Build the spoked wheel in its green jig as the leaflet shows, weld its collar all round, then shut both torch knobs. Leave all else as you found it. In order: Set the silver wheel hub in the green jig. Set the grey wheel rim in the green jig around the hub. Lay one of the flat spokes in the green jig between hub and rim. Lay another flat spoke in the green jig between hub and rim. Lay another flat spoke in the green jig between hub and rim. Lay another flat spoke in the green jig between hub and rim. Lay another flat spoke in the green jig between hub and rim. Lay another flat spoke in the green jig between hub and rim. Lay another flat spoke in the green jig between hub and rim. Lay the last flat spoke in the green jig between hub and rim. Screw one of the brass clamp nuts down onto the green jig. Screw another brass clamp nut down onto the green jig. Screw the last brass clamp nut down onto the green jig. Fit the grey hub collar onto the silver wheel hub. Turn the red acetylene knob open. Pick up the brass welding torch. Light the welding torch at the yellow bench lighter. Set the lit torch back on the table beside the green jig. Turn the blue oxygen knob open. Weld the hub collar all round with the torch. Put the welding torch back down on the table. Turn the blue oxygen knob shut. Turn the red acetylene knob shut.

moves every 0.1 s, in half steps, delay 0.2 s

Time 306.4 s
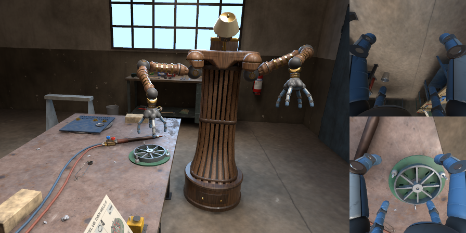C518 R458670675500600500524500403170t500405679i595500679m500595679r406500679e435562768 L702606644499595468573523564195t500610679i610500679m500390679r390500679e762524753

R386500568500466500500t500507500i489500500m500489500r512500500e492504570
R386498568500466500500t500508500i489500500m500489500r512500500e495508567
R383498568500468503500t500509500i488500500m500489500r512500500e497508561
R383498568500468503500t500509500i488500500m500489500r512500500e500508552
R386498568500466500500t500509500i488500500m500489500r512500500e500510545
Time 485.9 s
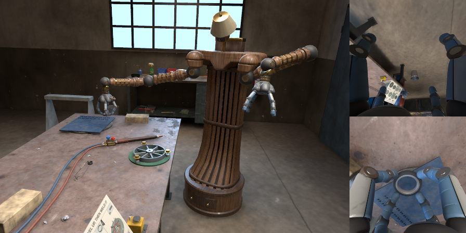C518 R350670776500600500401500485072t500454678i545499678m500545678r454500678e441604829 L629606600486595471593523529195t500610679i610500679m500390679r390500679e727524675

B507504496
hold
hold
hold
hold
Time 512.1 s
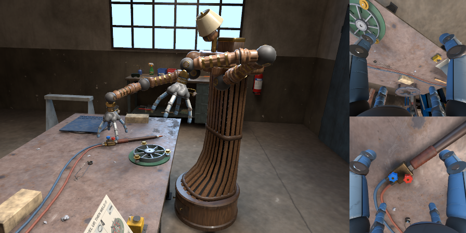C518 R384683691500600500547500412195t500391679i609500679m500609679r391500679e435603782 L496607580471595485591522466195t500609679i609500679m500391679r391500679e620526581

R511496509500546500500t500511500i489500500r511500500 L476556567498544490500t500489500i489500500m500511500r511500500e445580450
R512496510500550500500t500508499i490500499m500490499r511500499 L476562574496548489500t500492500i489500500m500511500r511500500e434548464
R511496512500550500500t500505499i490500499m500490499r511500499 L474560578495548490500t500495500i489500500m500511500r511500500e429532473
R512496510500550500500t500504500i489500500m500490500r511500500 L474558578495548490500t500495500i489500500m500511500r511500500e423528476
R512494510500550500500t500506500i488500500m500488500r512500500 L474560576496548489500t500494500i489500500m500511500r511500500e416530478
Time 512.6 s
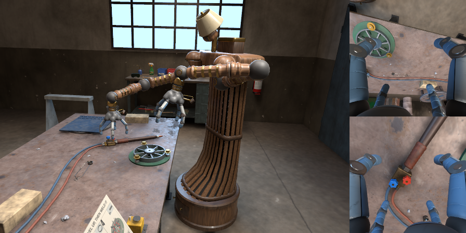C518 R386683692500600500511500401169t500405679i594500679m500594679r407500679e435605784 L491621595475597493575515435169t500595679i594500679m500406679r406500679e611541572

R513494509500550500500t500508500i487500500m500488500r513500500 L477560575496548489500t500493500i489500500m500511500r511500500e414530481
R512496508500550500500t500508500i488500500m500489500r512500500 L477560575498548490500t500492500i489500500m500511500r511500500e410532485
R512494508500550500500t500508500i488500500m500488500r512500500 L474560576498548490500t500492500i489500500m500511500r512500500e403530490
R512496510498550499500t500508500i488500500m500488500r512500500 L474560576498548490500t500491500i488500500m500512500r512500500
R512496510498550499500t500509500i488500500m500488500r512500500 L473558577497548492500t500491500i488500500m500512500r512500500
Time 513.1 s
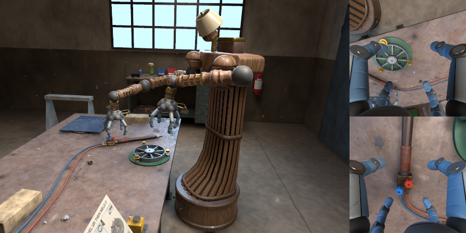C518 R389682694500600500457500409140t500417679i575500679m500576679r426500679e436608788 L484640618484599500534505406139t500583679i575500679m500425679r425500679e583550566

R512496510501550498500t500510500i488500500m500488500r512500500 L474554578497548492500t500491500i488500500m500512500r512500500
R512494510501550498500t500510500i488500500m500488500r512500500e503508500 L476550577497548492500t500491500i488500500m500512500r512500500e396530513
R512494508500550500500t500511500i488500500m500488500r512500500e503508503 L476546577498548493500t500490500i488500500m500512500r512500500e396526519
R512494510500550500500t500512500i489500500m500488500r505500500e503512503 L474542576497550495500t500488500i488500500m500512500r511500500e399528521
R512496510500550500500t500512500i495500500m500495500r505500500e506514502 L474540578497550495500t500488500i494500500m500506500r506500500e401530528
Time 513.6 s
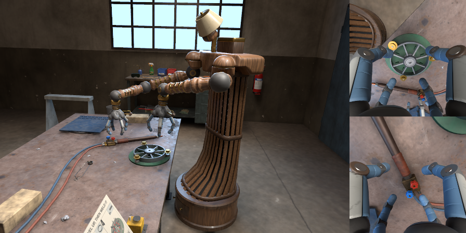C518 R392681696500600500423500437110t500430679i559500679m500560679r443500679e437611790 L478655637493600502492501400111t500571679i560500679m500440679r441500679e561558568

R511496509500550500500t500512500i496500500m500496500r503500500e504514501 L474536578498548496500t500488500i496500500m500504500r504500500e404528531
R511496509500550500500t500503500i499500500r501500500e504514501 L474532578497548497500t500496500e409526535
R513496509500550500500t500502500i493500499m500492499r507500499e506516500 L476528577498548499500t500493498i488500497m500512497r512500497e412526540
R513496509500550500500t500502500i499500500m500499500r501500500e506516500 L474526576498550499500t500497500i499500500m500501500r501500500e417524544
R513500509500550500500t500505500e506516500 L476522577498550499500t500496499i497500499m500503499r503500499e418522548
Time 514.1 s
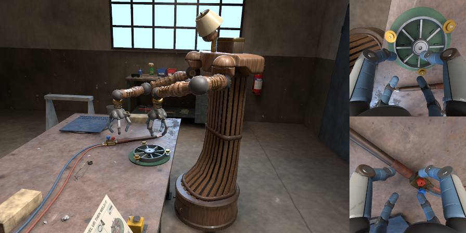C518 R394680698500600500402500481086t500445679i550500679m500551679r449500679e438615793 L471666658498600501447500415086t500556679i550500679m500450679r450500679e535564577

R513504509500550500500 L474520578498548499500t500490498i490500497m500510497r510500497e422520554
R512510508500548500500t500502499i497500499m500496499r504500499e510522498 L474518578500548500500t500498501i503500501m500497501r497500501e427520553
R509516508500544500500t500501500i501500500m500501500r499500500 L476514577500550500500t500500501e434518552
R508522507500532500500m500501500r499500500 L474512576500550503500e439516555
R509530505500518500500 L476514577500548503500e440518557
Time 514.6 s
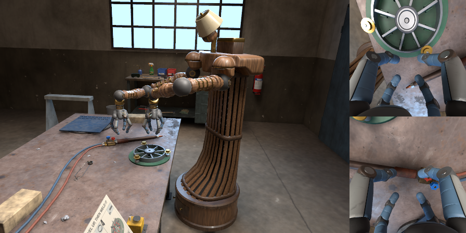C518 R397682700500600500404500528079t500449678i548500678m500548678r452500678e441621795 L463672680501600500414501450071t500548678i543500678m500457678r457500678e513570591

R504518501500508500500 L476510577502548501500e446518559
L474508576502550501500e448512560
L477512575500550500500
L474508576500548503500
L477514575502548501500
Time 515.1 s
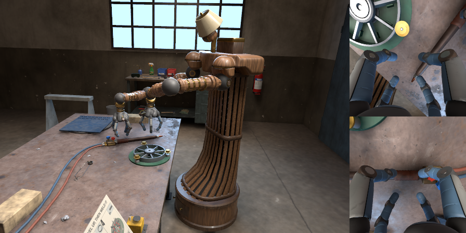C518 R398686701500600500409500541080t500450679i549500679m500549679r450500678e443625795 L456675701501600500400501496079t500550679i549500679m500451679r451500679e497573608

L478514571502546501500e462514562
L484522555502536501500
L489530538500526503500
L494532519500514503500
L499530507502506501500
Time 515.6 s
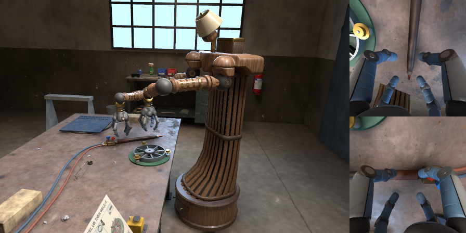C518 R398686701500600500408500540080t500450679i549500679m500549679r450500678e443625795 L450681719501600500407501536079t500550679i549500679m500451679r451500679e485577626

L502518501
hold
hold
hold
hold
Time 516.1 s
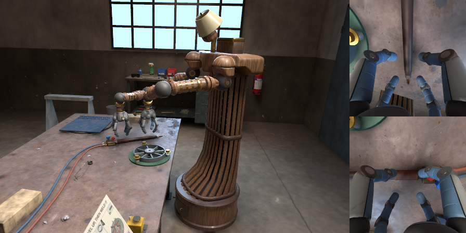C518 R398686701500600500408500540080t500450679i549500679m500549679r450500678e443625795 L449686721501600500409500541079t500550679i549500679m500451679r451500679e484582629

hold
hold
R503498500
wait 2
R503518500 L504516498
R503538500 L505538497e500520503
R503550500 L505552497
R500552500 L503554497
R503548500 L504548498
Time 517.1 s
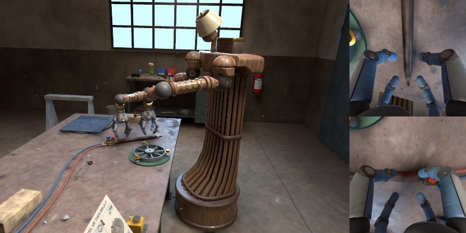C518 R399691701501600500408501540080t500450679i549500679m500549679r450500678e444627795 L450690721501600500409500541079t500550679i549500679m500451679r451500679e484584629

R503534500e505508491 L504536498
R503524500 L501526498
R503516500 L503518500
R503510500 L503510500
hold
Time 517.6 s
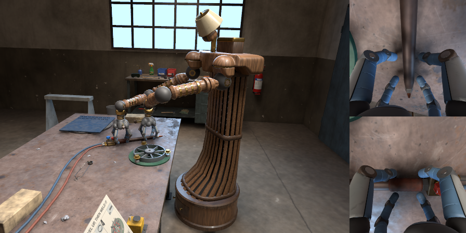C518 R398702701501600500408500540080t500450679i549500679m500549679r450500678e446631794 L450702721501600500409501541079t500550679i549500679m500451679r451500679e484591631

hold
Rt500502500i498500500m500498500r502500500 Lt500497500i496500500m500503500r503500500
Rt500504500i496500500m500495500r504500500 Lt500495500i494500500m500506500r506500500
Rt500504500i496500500 Lt500495500
Rt500504500i496500500m500495500r504500500 Lt500495500i494500500m500506500r506500500
Rt500504500i496500500m500495500r504500500 Lt500495500i494500500m500506500r506500500
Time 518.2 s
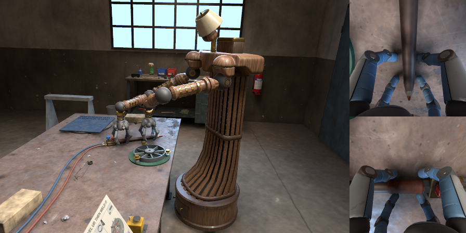C518 R398704701500600500408500540075t500453679i547500679m500547679r453500678e446632794 L450704721500600500409500541072t500546679i545500679m500454679r454500679e484592631

Rt500504500i496500500m500495500r504500500 Lt500495500i494500500m500506500r506500500
Rt500504500i496500500m500495500r504500500 Lt500495500i494500500m500506500r506500500
Rt500504500i496500500m500495500r504500500 Lt500495500i494500500m500506500r506500500
Rt500504500i496500500m500495500r504500500 Lt500495500i494500500m500506500r500500499
Rt500504500i496500500m500495500r504500500 Lt500495500i494500499m500506499
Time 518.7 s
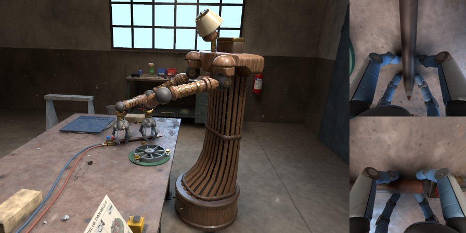C518 R398704701500600500408500540063t500458679i542500679m500540679r458500678e446632794 L450704721500600500409500541058t500539679i538500679m500462679r462500679e484592631

Rt500499500i495500500m501500500r504500500 Lt500500499i494500500m500506500
Ri501500500m500501500r504500501 Lt500501500i499500500m500506500r499500500
Rt500505498i494500497m501492497r505500498 Lt500493498i492500497m500507497r508500498
Rt500516494i479501490m500477490r520500491 Lt500482493i479501489m500520489r523500491
Rt500525489i465501482m500465481r532500482 Lt500473487i467501480m499532480r535500482
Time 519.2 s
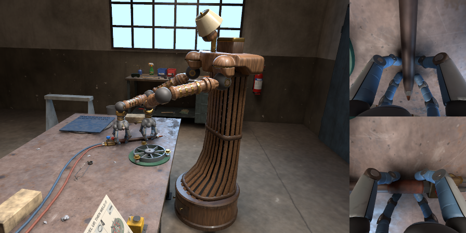C518 R398704701500600500408500540059t500460679i538499679m500538679r462500679e446632794 L450704721500600500409500541048t500537679i531500680m500469680r462500678e484592631

Rt500527487i464502480m502464479r534498480 Lt500472485i466503478m497533479r533498481
Ri469506483m507468482r530494483 Lt500475486i468507480m493530481r526494485
Ri474509485m511471483r526489485 Li470511481m490529482r522491488
Ri475511486m512471484r526487486 Li470513482m489529482r521490488
Rt500524487i474512485m513471483r526486485 Lm488529482r522489488
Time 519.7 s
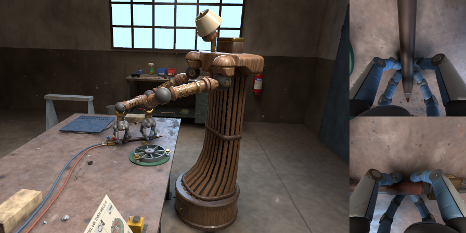C518 R398705701501600500409501541043t500466677i528493675m492528675r471507675e447632794 L450704721500600500409500541035t500530677i525493676m507476676r475506674e484592631

Li470515481r522488487
Ri474513485m514471483r526484485 L504494498
R500484503i474514485m515471483r526483485e495486493 L504488498t501477487i471517480m487529481r522486487e499490502
R500470503e495472493 L504474498e499476502
R500454500t499524487i474516484m516471483r525481485e497460492 L504460498t501477487i470519480m486529481r522485487e500466500
R500440500e497452492 L504448498e500460500
R500428500t499524487i473517484m517471483r525479485e494446495 L504444498t501477487i471520480m485528482r522483487e500456500
R499432502t499524487i473518484m518471483r525478485e494448495 L504448498t501477487i471521480m484528482r522482487e500456500
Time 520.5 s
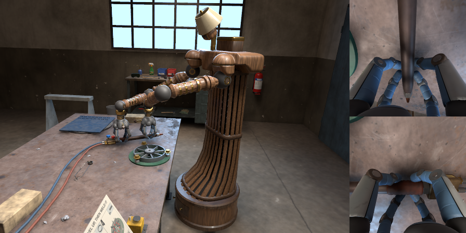C518 R399699701501600500409501541043t500466677i529494675m493529676r471506675e447625794 L450698721500600500409500541035t500530677i525494676m506476676r474506674e484585631

R499444502e495452493 L504454498t501477487i471522480r522481487e500462500
R500450500t499524487i473520484m519471483r525476485e497454492 L504460498t501477487i471523480m483528482e502464501
R500444500t499525486i473521483e497452492 L504456498t501477486i470524479r522480486e499462502
R500444500t499525486m520471482r525475484e495452493 L504454498t502476486m482528481r522479486e499462502
R500448503e495454493 L503460500t502476486e499466502
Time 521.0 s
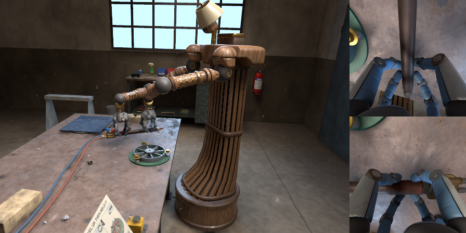C518 R398686701501600500409501541043t500466677i529494675m493529676r470506675e446613794 L450685721500600500409500541035t500530677i525494676m506476676r474506674e484572631

R500450503t499525487i473523483m521471482e497456492 L503462500t502476486m481528481r522478486e500466503
R500454500t499525486m522471481e498456490 L504464498t502476486r522477486e500466503
R500466500t499525486i472524482e498464490 L504476498t502476486m480528481e500476503
Rt499525486i473524483m523471481r525475485 Lt502476487r522476486
Rt498525486 Lt502476487m479529481
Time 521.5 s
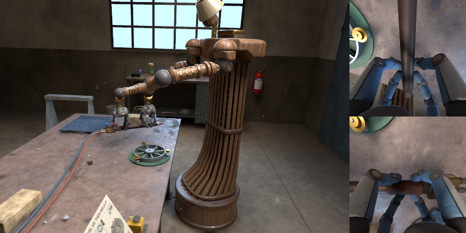C518 R399675701501600500409501540043t500466677i529494675m493529676r471506675e447603794 L450675721500600500409500541035t500530677i525494676m506476676r474505674e484562631

Rt498525486m524470481 Lt502476486
Rt498525486 Lt502476486m478529480
Rt498525486m525470481 Lt502476486
Rt498525485m525470480 Lt502476486
R499480502500500503500t498525485 L503496497499498502500t503476486m477529480
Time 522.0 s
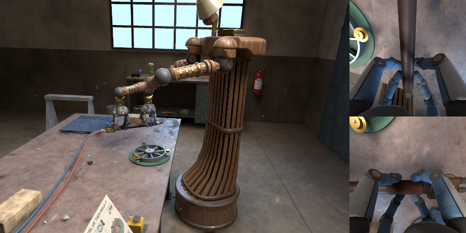C518 R399675701501600500409501541044t500466677i529494676m494529676r471506675e447603794 L450675721500600500409500541035t500530677i525494676m506476676r474505675e484562631

R494466500499500507500t498526485 L500490494498500506500t503476486
R490450496497502513500t498526485 L496484489497502513500t503476486i471524480m476529480
R487432494494502519500t498526485 L493478483494502519500t503476486
R487420494494502522500t498526485e488476514 L490476481493502520500t503476486
R488416495493504523500t498526485e487474515 L490474481493502523500t503476486
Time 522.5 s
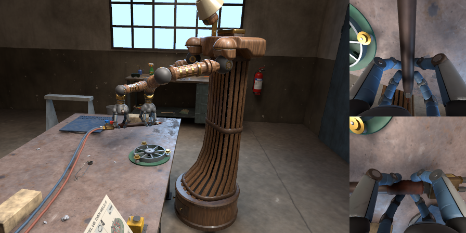C518 R397670700494600498409495542044t500466677i530494676m494529676r471506675e446602796 L448673719494600499409495542035t500530677i525494676m505476676r474505675e484561631

R490416496493504523500t498526485e488478516 L491474479492502525500t503476486
R494418495495504524500t498526485i472525482e490480515 L491476479492502525500t503476486
R497418497495504524500t498526485e491478513 L491476479493504523500t503475486
R500418500493504523500t498526485e493480515 L493476481493504523500t503475486
R504420501492504525500t498526485e493482515 L496476480492502525500t503475486
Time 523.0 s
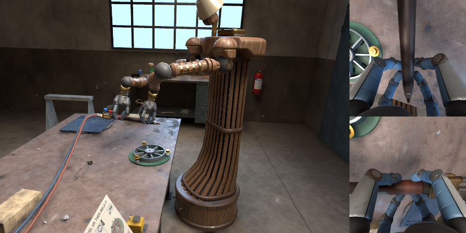C518 R394651697473596493414479546044t500465677i530494676m495529676r471506675e444598801 L443666715472596493414478546035t500530677i524494676m505476676r474506675e484554628

R509420502493504526500t498526485e492482512 L496478480490502523500t503475486
R511422502495504524500t498526485e494484510 L496480480492502525500t503475486
R513426503493504523500t498526485r525475484e494484510 L499480480492502525500t503475485
R517428504492506525500t498527485e494484510 L499480480492502525500t503475485
R520428504493506526500t498527485m524471481e493484508 L499482480492502525500t503475486
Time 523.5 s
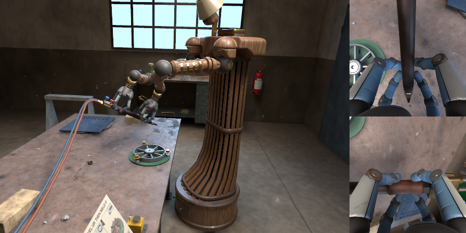C518 R395633696452587488422464551044t500465677i530494676m495528676r471506675e443594805 L440660710452587489422463551035t500530677i524494676m505476676r473505675e485549627

R523428504493504526500t498527485e493484505 L499482480492502525500t503475486
R526432507495504524500t498527484e495486503 L500482482492502525500t503475485
R529436506495506524500t498527484e494488500 L502484483492502525500t503475485
R532440506493506526500t498527484e494490498 L503484481492504525500t503475485
R529446506493504523500t498527484e494490498 L502486483493502523500t503475486
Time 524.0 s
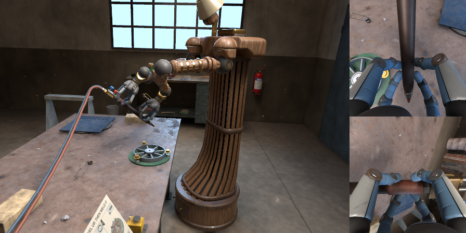C518 R400617695432572485435450557044t500465677i530493676m495528676r471506675e442591807 L439654705432572486435450557035t500530677i524494676m505476676r473506675e485549628

R524456505496504517500t498527484e494490498 L502490486496500517500t503475486
R518466507498504511500t498527484 L502492491495500512500t503475485
R510476506499502507500t498527485 Lt503475485
R505484507t498527485 L501498496500498503500t503475485
Rt500524489i471507483m505470482r527494484 Lt503475485
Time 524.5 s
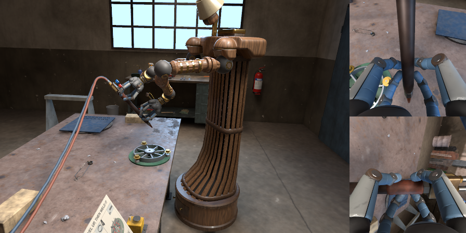C518 R405609695423562484443444560044t500465677i530493676m495528676r471506675e442590806 L439652703423562485443445561035t500530677i524494676m505476676r473506675e484550629

Lt503475485
Lt503475485
Lt503475485
Rt500525487i474512485m509474484 Lt503476485
Lt503476486
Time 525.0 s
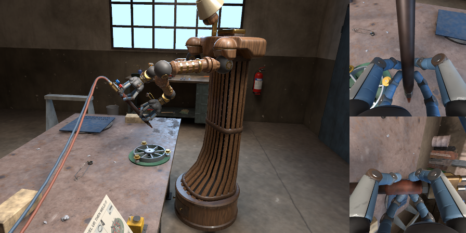C518 R405609695423562484443445561041t500464678i527489675m492525675r473507675e441590806 L439652703423562486443444561035t500530677i524494676m504475676r473506675e484550629

Lt503476486
Rr525491486 Lt503475486
Lt503475486
Lt503476486
Lt503476486
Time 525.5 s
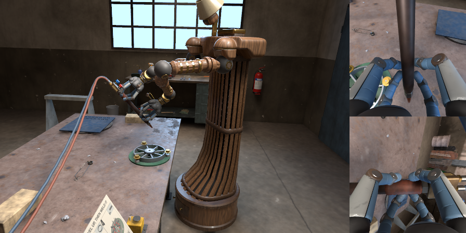C518 R405609695423562484443445561041t500464678i527489675m492525675r473507675e442590806 L439652703423562486443444561035t500530677i524494676m504475676r473506675e484550628

Ri474514485m510475484r525490485 Lt503475486
Lt503475486 B501502500
Lt503475486 B502507499
Lt503476486 B503512499
L501496490t503476486 B505516499
Rm511474484r525489485 Lt503475486 B506521499
Lt503475486 B507526498
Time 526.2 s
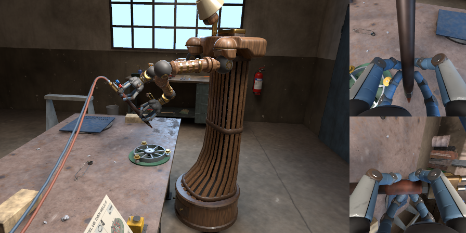C518 R405609694423562484443445561041t500465678i527489675m492525675r473507675e442590803 L439652701423562486444444561035t500530677i524494676m504475676r473506675e484550626

Lt503475486 B509530498
Lt503475486 B510534497
Ri474515485m512475484r525488485 Lt503475486 B511538497
Lt503476486 B512542497
Lt503475486 B513546497
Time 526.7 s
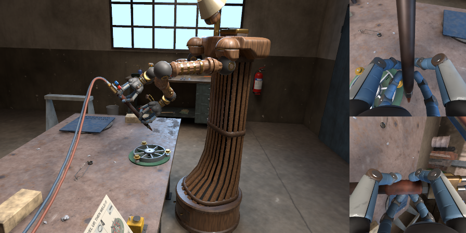C518 R406609677423562485444445562041t500464678i527489675m492525675r473507675e444590785 L440652684423562486444444562035t500530677i524494676m505475676r473505675e485550607

Lt503475486 B514549496
Rt500525486i475515485r525487485 Lt503475486 B516553496
Lt503476486 B517556496
Lt503476486 B517558496
Ri475516485m513474484r525486485 Lt503475486 B517561496
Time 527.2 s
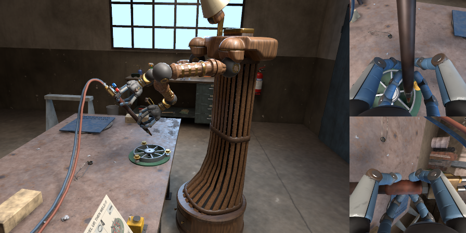C518 R407609655422562486445445562041t500465678i527490675m492525675r473507675e446590764 L441652661423562487445445563035t500530677i524494676m505475676r473505675e485550585

Lt503475486 B518564495
Lt503475486 B519565495
Lt503476486 B520567495
Rm514474484r525485485 Lt503476486 B520568495
Lt503476486 B521569495
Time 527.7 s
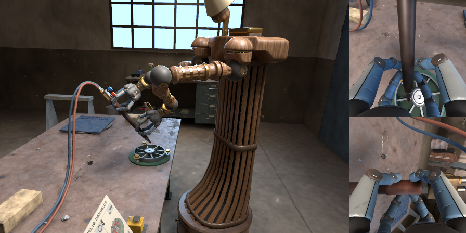C518 R408609623422562488446445564041t500465677i527490675m491525675r473507675e450590731 L443652628422562489446445564035t500530677i524494676m505475676r473505675e485550552

Lt503475486 B521570495
Lt503475486 B521571495
Lt503476486 B520571495
Ri475516485m515474484r525484485 Lt503476486 B520570495
Lt503476486 B520570494
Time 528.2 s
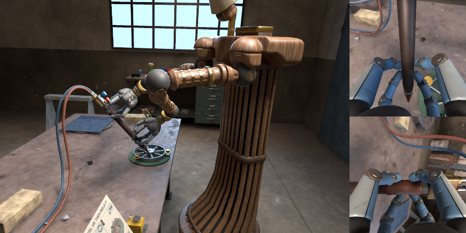C518 R408609582422562490448445565041t500465677i527490675m491525675r473507675e453590685 L443652587422562490448445565035t500530677i524494676m505475676r473505675e484550506

Lt503476486 B520569495
Lt503476486 B520568495
Lt503476486 B520566495
Ri475517485m516474483r525483484 Lt503476486 B519564495
Lt503476486 B518562495
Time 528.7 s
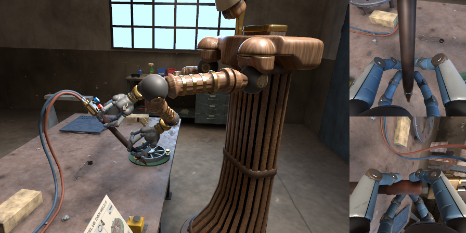C518 R409609549422562491449444566041t500465677i527490675m492525675r473507675e454590656 L443652553422562492449445566035t500530677i524494676m505475676r473505675e482550475

Lt503476486 B518560495
Lt503476486 B517558496
Lt503476486 B515555497
Rt499525486m517474483 Lt503476486 B515551496
Lt503476486 B514547496
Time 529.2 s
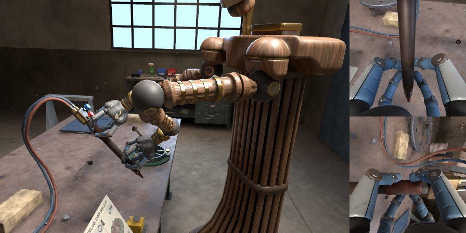C518 R408609517421562493450444567041t500465677i527490675m492525675r473507675e455590623 L442652520422562493450445567035t500530677i524494676m505475676r473505675e480550442

Lt503476486 B513544497
Lt503476486 B512541497
Lt503476486 B511536497
Rt499525486i475518485m518475483r525482484 Lt503476486 B509532498
Lt503476486 B508528498
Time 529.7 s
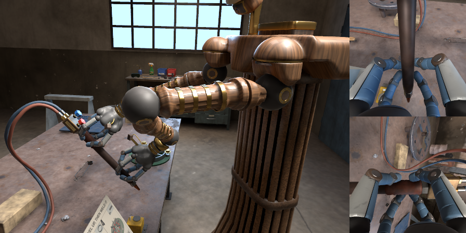C518 R407609492421561494451444567041t500465677i527490675m492525675r473507675e456590597 L441652495422562494451444567035t500530677i524494676m505475676r473505675e478550416

Lt503476486 B507524498
Lt503476486 B505519498
Lt503476486 B504514499
Lt503476486 B503509499
Lt503476486 B501504500
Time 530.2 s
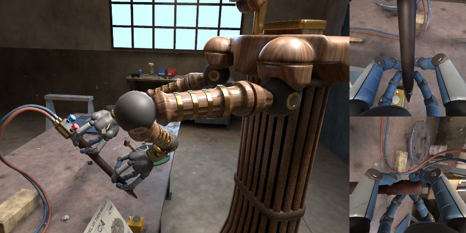C518 R406609478421562494452444568041t500465677i527490675m492525675r473507675e456590583 L440652481422562495452444568035t500530677i524494676m505475676r473505675e477550402

Rt499526486i475519485m519475484r525481484 Lt503476486
Lt503476486
Lt503476486
Lt503476486
Lt503476486
